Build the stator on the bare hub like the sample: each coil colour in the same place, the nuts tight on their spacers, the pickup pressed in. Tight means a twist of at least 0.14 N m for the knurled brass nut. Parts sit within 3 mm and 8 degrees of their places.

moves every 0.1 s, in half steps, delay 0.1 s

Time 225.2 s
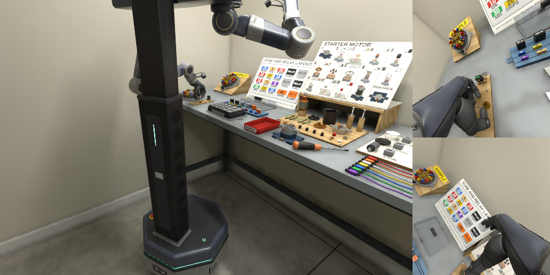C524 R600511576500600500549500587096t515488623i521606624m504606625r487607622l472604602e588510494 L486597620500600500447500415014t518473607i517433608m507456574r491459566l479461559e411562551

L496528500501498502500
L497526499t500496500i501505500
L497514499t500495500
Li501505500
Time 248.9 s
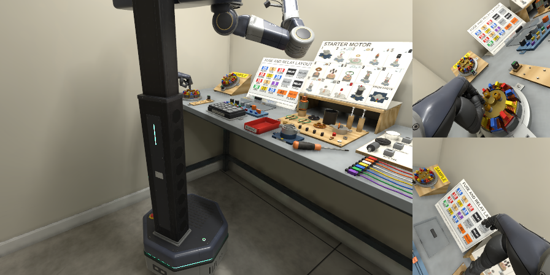C524 R600511578500600499549501587096t515488623i521606624m504606625r487607622l472604602e588510495 L465588660529595509409530470000t521456580i517450625m506457575r490460566l478462560e434564576

L461500502i506522490
L483502524i499500500
L503502537i499493503
L517502534
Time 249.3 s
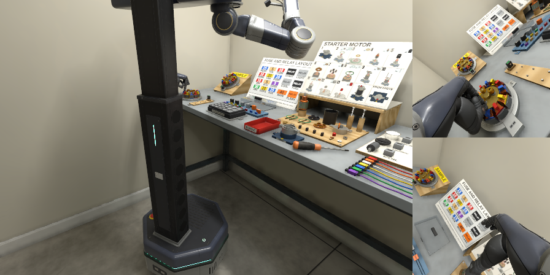C524 R599510575500600500549500587096t515488623i521606624m504606625r487607622l472604602e588510494 L460588657528596509409530470000t521457581i519463620m506457575r490460566l478462560e434564576

L524500521i499494502
L523496506i500498501
L514496488i499498501
L506498477i499497501
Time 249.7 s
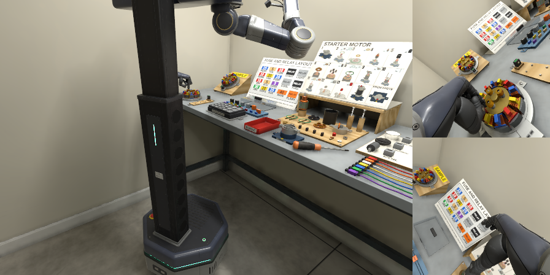C524 R600511576500600500549500587096t515488623i521606624m504606625r487607622l472604602e588510494 L465589663528596508409529470000t521456580i518455624m506457575r490460566l478462560e436563580

L494500470i499498501
L482502464
L474502470i500503499
L470500484i501506499
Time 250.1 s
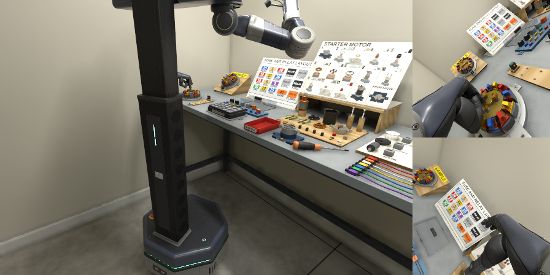C524 R600511576500600500549500587096t515488623i521606624m504606625r487607622l472604602e588510494 L465588657528596509409529470000t521456580i516443627m506457575r490460566l478462560e434564575

L472500503i501509498
L478500522i501510497
L490500538i501512497e519492533
L500500549i501513496
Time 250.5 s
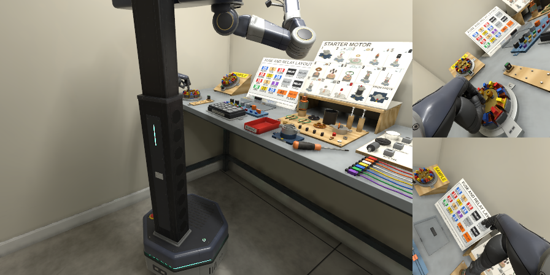C524 R601511575500600500549500587096t515488623i521606624m504606625r487607622l472604602e588510494 L462588655529596507409529472000t521456580i517443627m506457575r490460566l478462560e434564575

L504502549i501513496
L504502547
L495502543i500502499
L490502525i500504498
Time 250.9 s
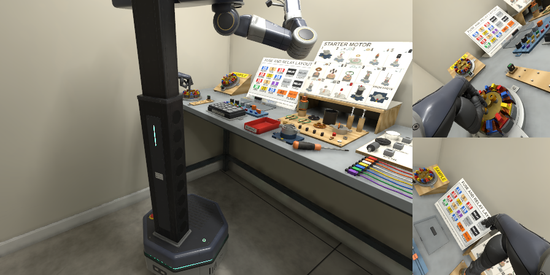C524 R601511574500600500549500587096t515488623i521606624m504606625r487607622l472604602e588510494 L466588659528596507409529472000t521456580i518453624m506457575r490460566l478462560e437563580

Li500504499
Li500501500
Li500499500
Li499497501
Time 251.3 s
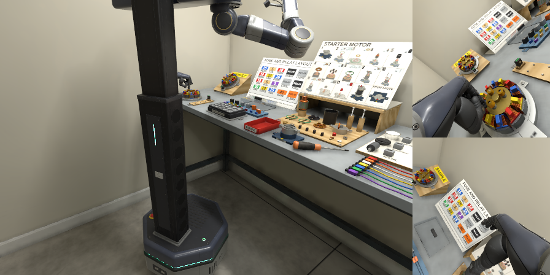C524 R600511578500600500549500587096t515488623i521606624m504606625r487607622l472604602e588510494 L465589664528596508409529470000t521456580i518457623m506457575r490460566l478462560e437562581

L500500500
L501500497i499498501
L502498495i499497501
Li499497501
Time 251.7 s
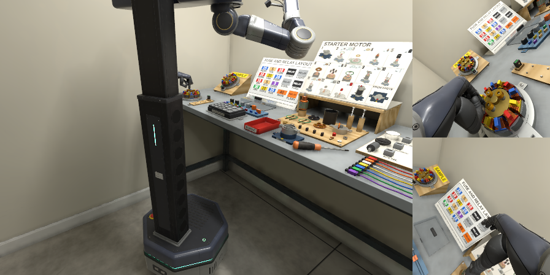C524 R600511576500600500549500587096t515488623i521606624m504606625r487607622l472604602e588510494 L466589662528596508409529470000t521456580i518454624m506457575r490460566l478462560e437562580

hold
hold
hold
L501498488
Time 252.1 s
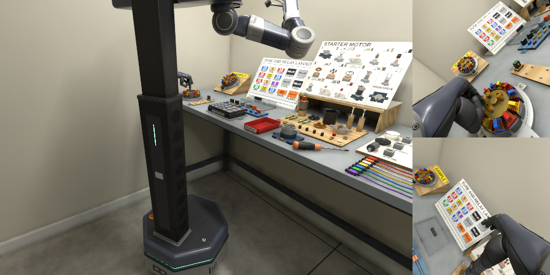C524 R600511576500600500549500587096t515488623i521606624m504606625r487607622l472604602e588510494 L466588662528596509409529470000t521456580i517452625m506457575r490460566l478462560e437563580

L502496477i500501500
L494498470
L483500466
L474500475
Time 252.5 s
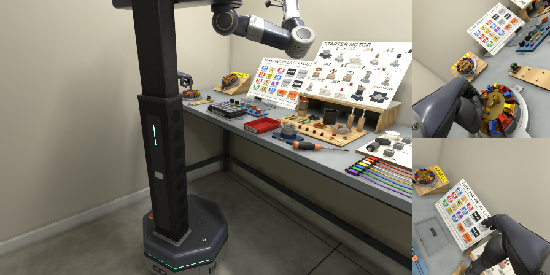C524 R600511576500600500549500587096t515488623i521606624m504606625r487607622l472604602e588510494 L466588659528596509409529470000t521456580i517449625m506457575r490460566l478462560e435564576

L470500488i501504499
L477500507i501503499
L489500519i500501500
L503500528
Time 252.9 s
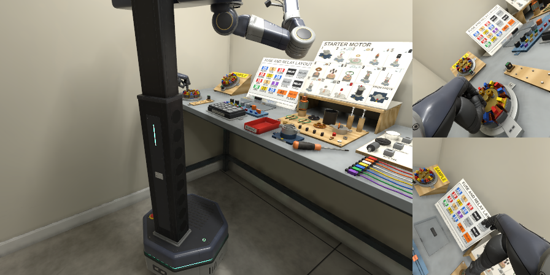C524 R600510576500600500549500587096t515488623i521606624m504606625r487607622l472604602e588510494 L461588655528596509409529470000t521456580i517452625m506457575r490460566l478462560e434564574

L513500531
L521498525i499496501
L528498515i499493503
L528498493i499493503
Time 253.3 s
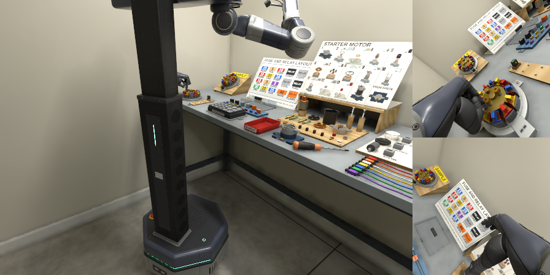C524 R600510576500600500549500587096t515488623i521606624m504606625r487607622l472604602e588510494 L462588661528596508409529470000t521457581i519461621m506457575r490460566l478462560e436563580

L518498473i499495502
L501500462i499494502
L485500461
L474500470
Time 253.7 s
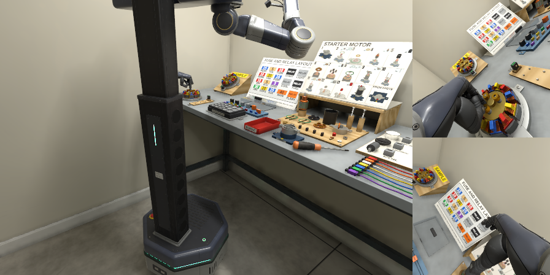C524 R601511576500600500549500587096t515488623i521606624m504606625r487607622l472604602e588510494 L466588659528596509409529470000t521456580i517448626m506457575r490460566l478462560e435564576

L471500487
L479500506
L490500521i500502499
L501500533i500502499
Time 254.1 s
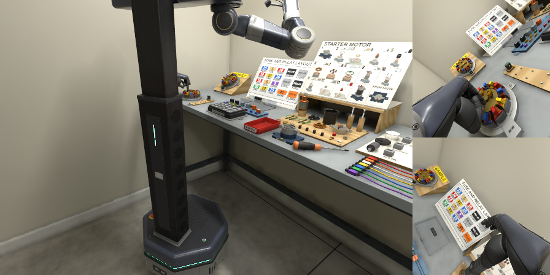C524 R600510576500600500549500587096t515488623i521606624m504606625r487607622l472604602e588510494 L462588655528596508409529471000t521456580i517448626m506457575r490460566l478462560e434564574

L512502538i499500500
L522502527i499497501
L528500515i498491504
L526498494i498491504
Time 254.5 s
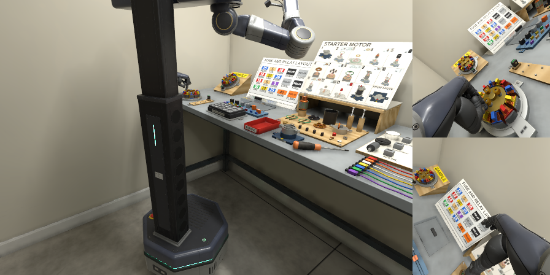C524 R600510576500600500549500587096t515488623i521606624m504606625r487607622l472604602e588510494 L462588661528596508409529470000t521456580i519463620m506457575r490460566l478462560e436563579

L516498474i497488505
L506500459i498491503
L488500457i499495501
L476498470i499496501
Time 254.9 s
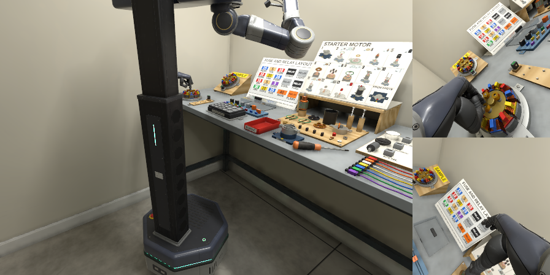C524 R600511577500600500549500587096t515488623i521606624m504606625r487607622l472604602e588510494 L466588659528596509409529470000t521456580i516447626m506457575r490460566l478462560e435564576

L471500487i499500500
L479502508
L489502523
L498500537i500503499
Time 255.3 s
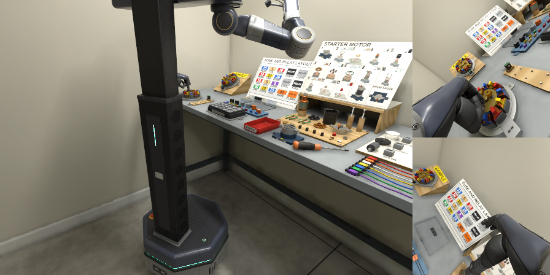C524 R600510576500600500549500587096t515488623i521606624m504606625r487607622l472604602e588510494 L462588654528596508409529471000t521456580i516444627m506457575r490460566l478462560e434564573

L505502547i499501499
L511502548i499501500
L514502542i498496502
L520506513i497489505
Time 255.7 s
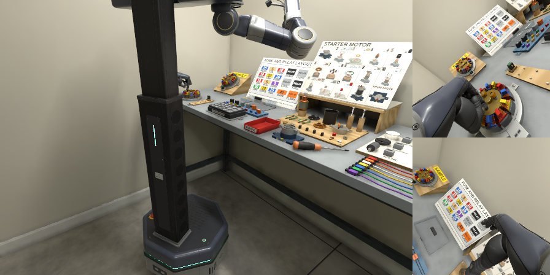C524 R600510574500600500549500587096t515488623i521606624m504606625r487607622l472604602e588510494 L463588659528596508409529471000t521456580i519463619m506457575r490460566l478462560e436563579

L518504487i497487506
L510504466i497487506
L501504453i497486506
L493506459i496485507
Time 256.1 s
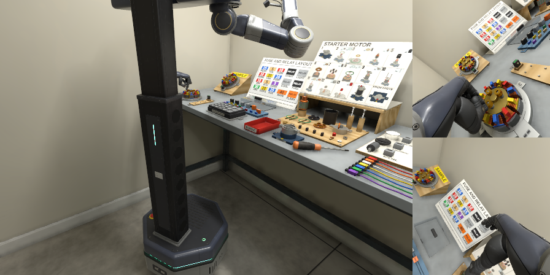C524 R599510578500600500549500587096t515488623i521606624m504606625r487607622l472604602e588510495 L463588660528596509409529470000t521456580i520465618m506457575r490460566l478462560e435563577

L485502483i497487505
L483502506i499498501
L487500522i500501500
L498500532
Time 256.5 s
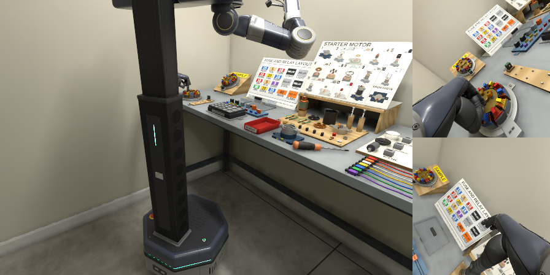C524 R601511575500600500549500587096t515488623i521606624m504606625r487607622l472604602e588510494 L462588655528596508409529471000t521456580i517451625m506457575r490460566l478462560e434564574

L513500536i500498501
L524498526i499495502
L528498515i499493503
L524498504i498491504
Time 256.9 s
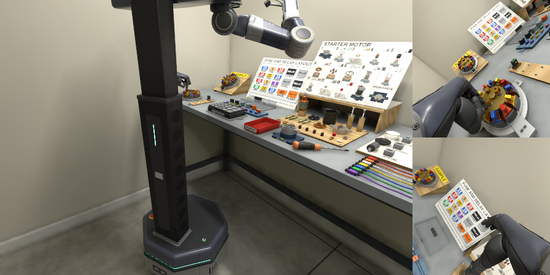C524 R600510576500600500549500587096t515488623i521606624m504606625r487607622l472604602e588510494 L462589661528596509409529470000t521456580i519461621m506457575r490460566l478462560e436563579

Li498492503
Li499493502
Li500498501
Li500501500
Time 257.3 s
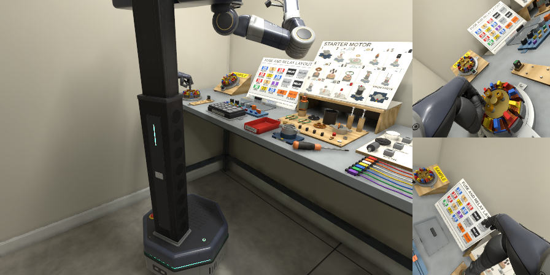C524 R601511576500600500549500587096t515488623i521606624m504606625r487607622l472604602e588510494 L466589662528596508409529470000t521456580i517452625m506457575r490460566l478462560e436563580

hold
L496502502
L495502503
L493500504
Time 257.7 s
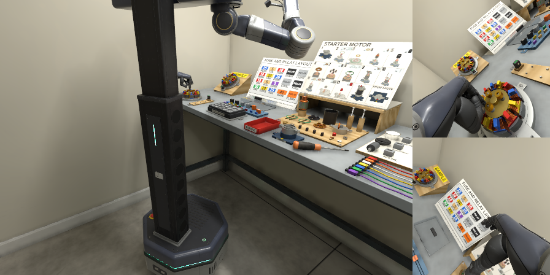C524 R600510576500600500549500587096t515488623i521606624m504606625r487607622l472604602e588510494 L466589662528596509409529470000t521456580i517453624m506457575r490460566l478462560e436563580

hold
hold
hold
L501500488
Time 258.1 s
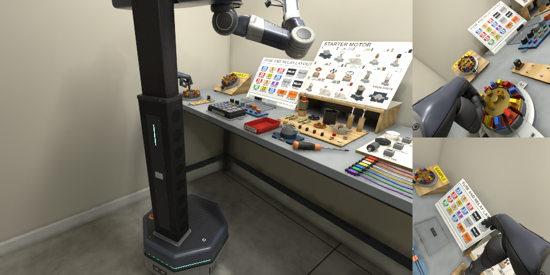C524 R600511576500600500549500587096t515488623i521606624m504606625r487607622l472604602e588510494 L465589663528596509409529470000t521456580i517453624m506457575r490460566l478462560e436562581

L502500477
L495498467
L484500463
L474500470
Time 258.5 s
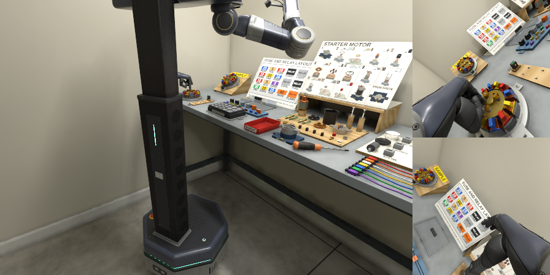C524 R600511576500600500549500587096t515488623i521606624m504606625r487607622l472604602e588510494 L465589658528596509409529470000t521456580i516445626m506457575r490460566l478462560e435563577

L467500483i501509498
L469500504i502510497
L479500526
L498500537i501506498e520492535
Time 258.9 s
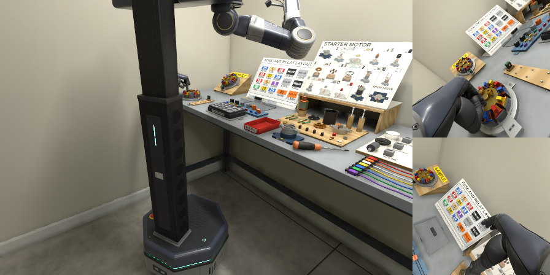C524 R600510575500600500549500587096t515488623i521606624m504606625r487607622l472604602e588510494 L461589656528596509409529471000t521456580i518453624m506457575r490460566l478462560e434564574

L512502534i500501500
L522498522i499498501
L523498506i499496502
L517498489i499497501
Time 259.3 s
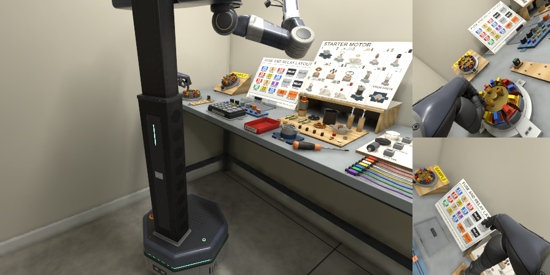C524 R600511577500600500549500587096t515488623i521606624m504606625r487607622l472604602e588510494 L463589663528596508409529470000t521456580i518455624m506457575r490460566l478462560e437562581

L506498477
L494498470
L480500465
L472500471
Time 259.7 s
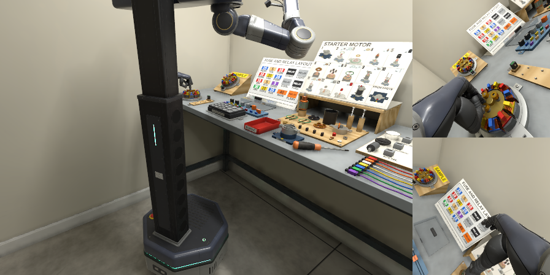C524 R600511576500600500549500587096t515488623i521606624m504606625r487607622l472604602e588510494 L465589658528596509409529470000t521456580i516445627m506457575r490460566l478462560e436563577

L470500484i502511497
L470500504i502513496
L479500524i502511497
L492502538i501507497
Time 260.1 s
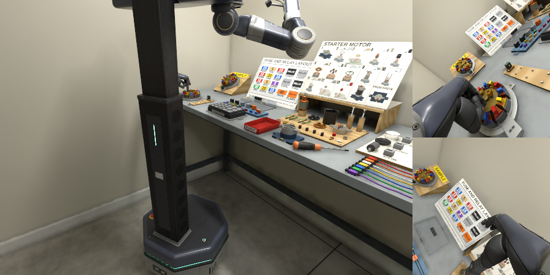C524 R601511575500600500549500587096t515488623i521606624m504606625r487607622l472604602e588510494 L461589656528596509409529471000t521456580i518453624m506457575r490460566l478462560e435564574

L511502535i500499500
L522498522i499499501
L523498506i499495502
L517498489
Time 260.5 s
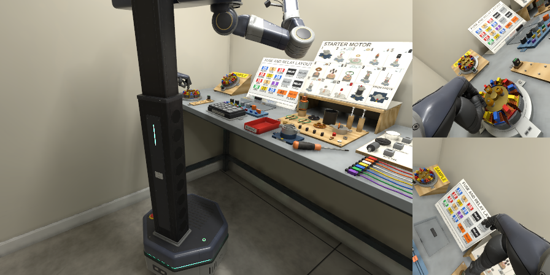C524 R600511577500600500549500587096t515488623i521606624m504606625r487607622l472604602e588510494 L464589663528596508409529470000t521456580i518455623m506457575r490460566l478462560e437562581

L506498477
L492498470i500499501
L481500467i500500501
L473500473
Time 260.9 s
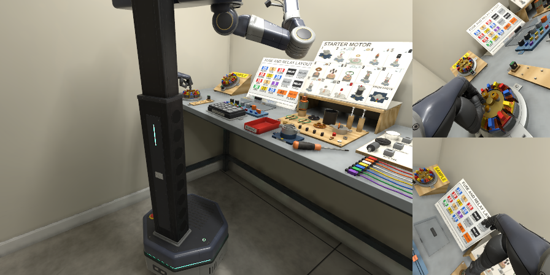C524 R600511576500600500549500587096t515488623i521606624m504606625r487607622l472604602e588510494 L465589659528596509409529470000t521456580i516446626m506457575r490460566l478462560e436563577

L470500484i501507498
L473500504i501511497
L480500523i501514496
L490500538
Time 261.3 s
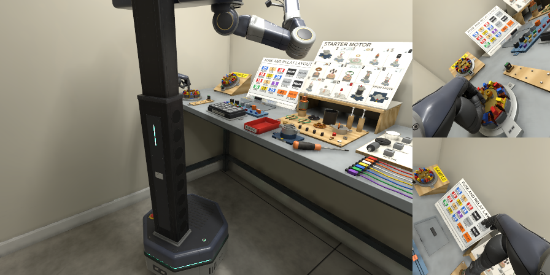C524 R601511575500600500549500587096t515488623i521606624m504606625r487607622l472604602e588510494 L462589655528596507409529472000t521456580i517445626m506457575r490460566l478462560e434564574

L500500549i500509497
L516504537i501504499
L524502517
L519498493i500499500
